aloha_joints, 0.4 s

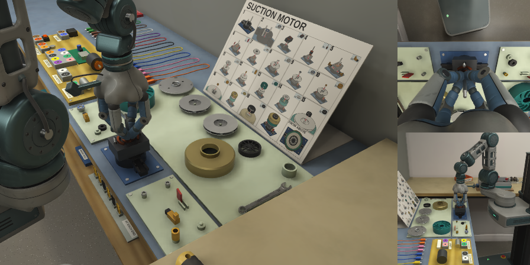R joints 60 -79 -5 139 1 46 -15, 375 -69 885, 0 -1 -100, 84 54 0, 1, tips 0 -8 156, 10 0 156, 0 12 156, -9 0 157. Torso joints 542. Base. Camera 22 -642 1349, 58 57 -58, 71 -71 1
[1.048, -1.372, -0.084, 2.419, 0.012, 0.809, -0.260, 0.01, 0.000, -0.008, 0.156, 0.010, 0.000, 0.156, 0.000, 0.012, 0.156, -0.009, 0.000, 0.157, 0.542, 0.000, 0.000, 0.000]

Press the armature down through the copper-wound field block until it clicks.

[1.044, -1.364, -0.051, 2.434, 0.010, 0.765, -0.263, 0.00, 0.000, 0.014, 0.141, -0.022, 0.000, 0.132, 0.000, -0.021, 0.132, 0.024, 0.000, 0.131, 0.541, 0.000, 0.000, 0.000]
